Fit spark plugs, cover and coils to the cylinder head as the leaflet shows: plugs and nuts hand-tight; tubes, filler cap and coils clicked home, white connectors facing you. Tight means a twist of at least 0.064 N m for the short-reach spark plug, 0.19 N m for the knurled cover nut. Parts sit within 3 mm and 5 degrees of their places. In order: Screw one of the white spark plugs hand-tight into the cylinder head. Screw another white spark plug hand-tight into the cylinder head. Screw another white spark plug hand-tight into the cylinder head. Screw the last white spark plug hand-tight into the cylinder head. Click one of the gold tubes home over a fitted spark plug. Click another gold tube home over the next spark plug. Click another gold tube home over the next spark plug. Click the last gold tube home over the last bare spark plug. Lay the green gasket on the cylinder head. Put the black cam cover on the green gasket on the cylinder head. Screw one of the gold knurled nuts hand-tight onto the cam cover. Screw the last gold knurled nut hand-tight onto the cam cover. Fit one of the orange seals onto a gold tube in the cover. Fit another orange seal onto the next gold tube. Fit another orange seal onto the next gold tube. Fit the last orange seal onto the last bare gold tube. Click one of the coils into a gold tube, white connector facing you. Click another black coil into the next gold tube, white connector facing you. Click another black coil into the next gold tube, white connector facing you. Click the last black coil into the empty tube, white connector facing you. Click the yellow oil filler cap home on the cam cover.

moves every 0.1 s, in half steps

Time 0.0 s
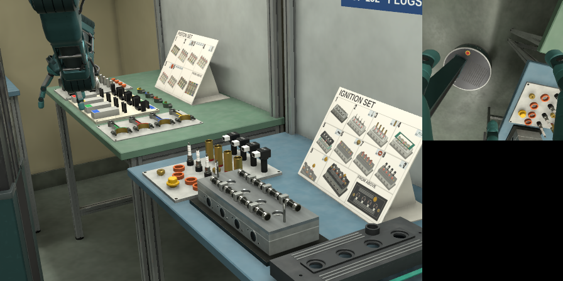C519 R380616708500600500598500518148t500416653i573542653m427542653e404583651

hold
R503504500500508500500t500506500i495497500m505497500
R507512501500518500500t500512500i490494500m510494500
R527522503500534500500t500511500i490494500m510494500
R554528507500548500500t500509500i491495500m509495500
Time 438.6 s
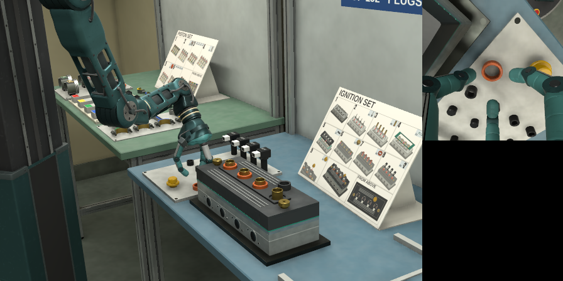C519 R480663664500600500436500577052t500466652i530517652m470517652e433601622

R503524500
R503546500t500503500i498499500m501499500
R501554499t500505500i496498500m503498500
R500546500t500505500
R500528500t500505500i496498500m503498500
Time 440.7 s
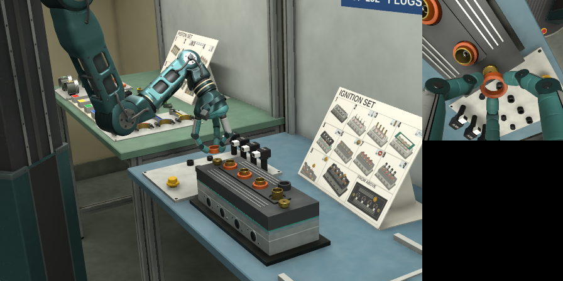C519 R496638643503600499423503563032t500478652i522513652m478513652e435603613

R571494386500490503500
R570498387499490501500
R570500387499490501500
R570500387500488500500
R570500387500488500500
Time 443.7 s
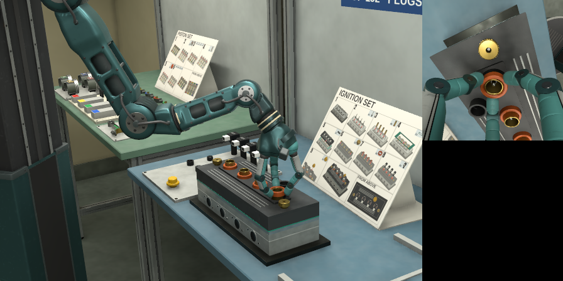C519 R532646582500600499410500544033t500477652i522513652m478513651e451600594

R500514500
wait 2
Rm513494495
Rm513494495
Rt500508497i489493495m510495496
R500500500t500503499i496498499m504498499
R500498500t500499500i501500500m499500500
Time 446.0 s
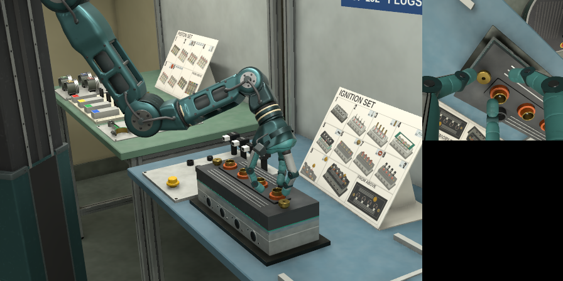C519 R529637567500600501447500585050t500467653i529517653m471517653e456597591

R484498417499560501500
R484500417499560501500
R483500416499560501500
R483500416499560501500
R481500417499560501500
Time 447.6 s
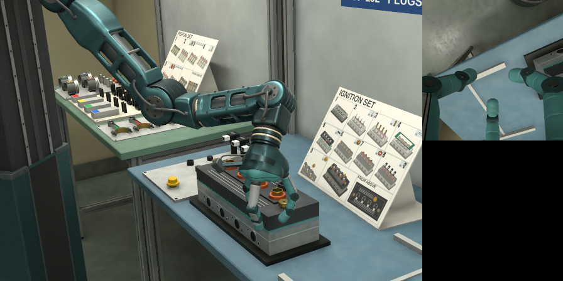C519 R520637529500600500548500588050t500467653i529517653m471517653e469585572

B501500510
B503500518
B504500525
B504500532
R503500503 B505500539
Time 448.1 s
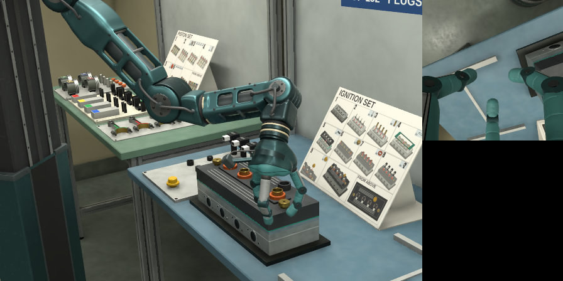C519 R526637537500600500542500591050t500467653i529517653m471517653e472585577

B506500546
B507500552
B508500557
B509500563
B510501568
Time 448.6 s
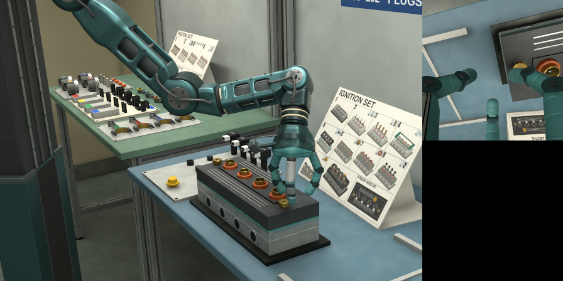C519 R540637562500600500524500597050t500467653i529517653m471517653e480585590

R501500501 B510501573
B511501576
B511501580
B512501584
B511501585
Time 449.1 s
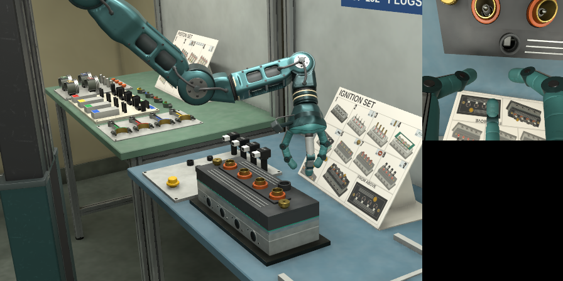C519 R552637602500600500496500600050t500467653i529517653m471517653e486585612

B512501587
R499500501 B512501588
R499500501 B513501589
B512501588
B512501587
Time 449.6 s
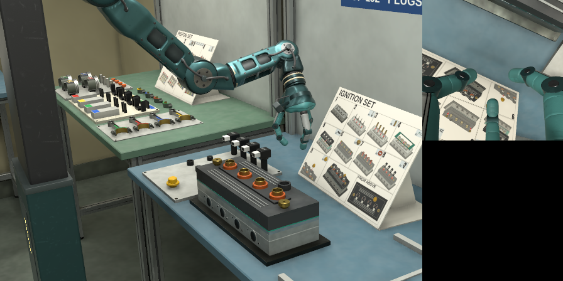C519 R551637649500600500465500594050t500467653i529517653m471517653e485585638

B512501587
B512501585
B511501582
B511501578
B510501575
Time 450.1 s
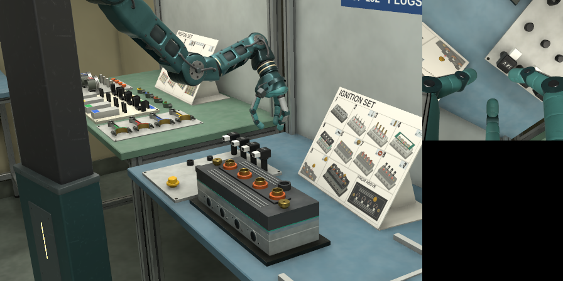C519 R537637691500600500438500579050t500467653i529517653m471517653e477585661

B510501570
B509501565
B508501560
R501500499 B507501554
B507501548
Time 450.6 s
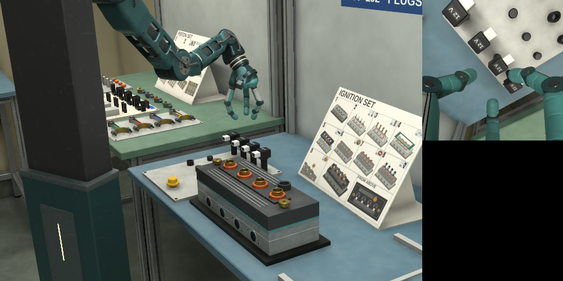C519 R518637719500600500422500562050t500467653i529517653m471517653e467585676

B506501542
B505501535
R501500499 B504501528
B503501521
B501500513
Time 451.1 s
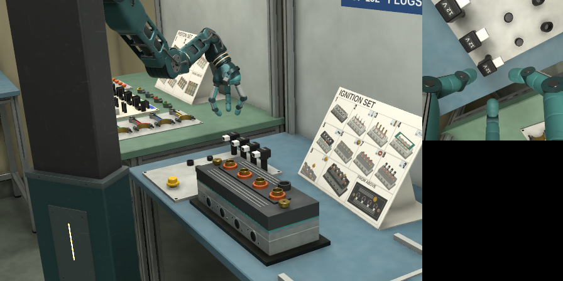C519 R506638732500600500415500553050t500467653i529517653m471517653e460585683

R503498497 B501500506
hold
R501500499
hold
hold
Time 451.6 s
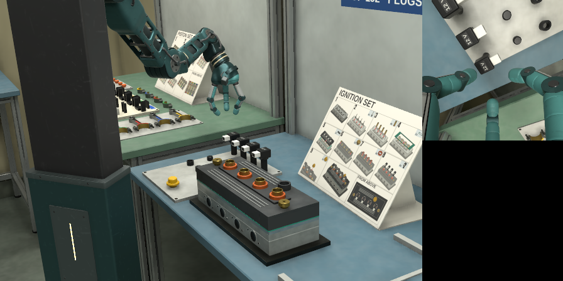C519 R505637733500600500414500552050t500467653i529517653m471517653e459585683

hold
R501524499
R504548496
R505558494500502500500
R507552496
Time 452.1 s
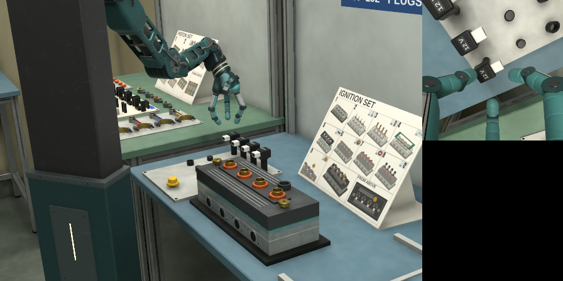C519 R506647732500600500415500552050t500467653i529517653m471517653e460585683

R504532498
R501512499
hold
hold
R497512500
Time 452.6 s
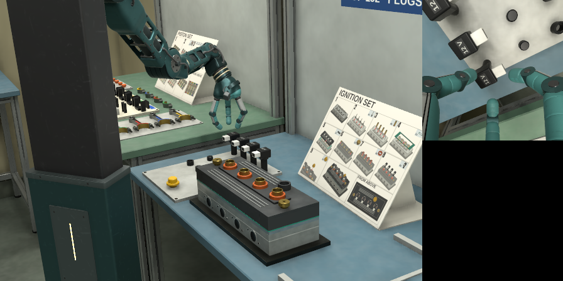C519 R506650732500600500415500552050t500467653i529517653m471517653e460585683

R497528500
R497538500500502500500
R497540500t500503500i497498500m504498500
R499536501t500506500i495497500m505497500
R499530501m505497500
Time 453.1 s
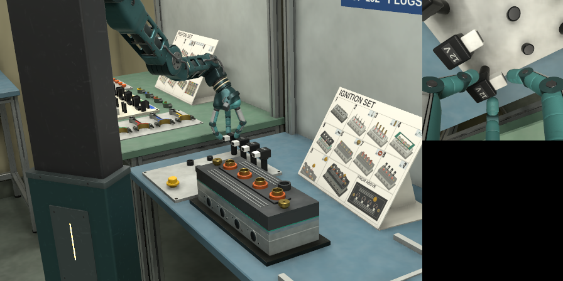C519 R505659732500600500415500553042t500471653i526515653m475515653e461583685

R500516500t500506500i495497500m505497500
R500506500t500506500i495497500m505497500
Rt500501500i495497500m501499500
Rt500502499i498499499m503498498
Rt500506497i494496497m509495496
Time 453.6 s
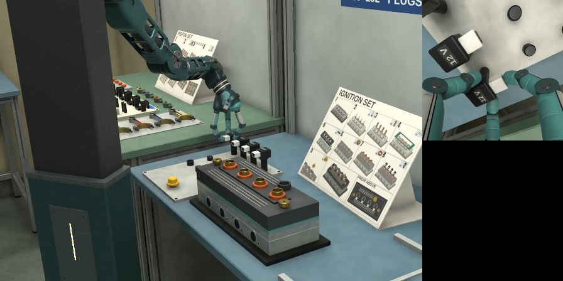C519 R505660732500600500415500553036t500474653i522513653m477513653e461582686

Rt500511496i489494495m514492494
Rt500513495i486492493m516491493
hold
R500488500i487493494
R500466500
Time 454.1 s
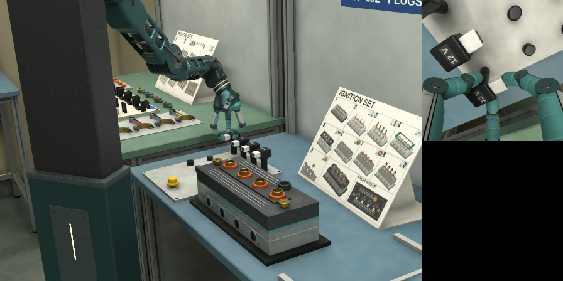C519 R505659732500600500415500553033t500475652i521512652m478513653e461582685

R500440492
R500418473501498499500
R500412450
R500420424
R501434400
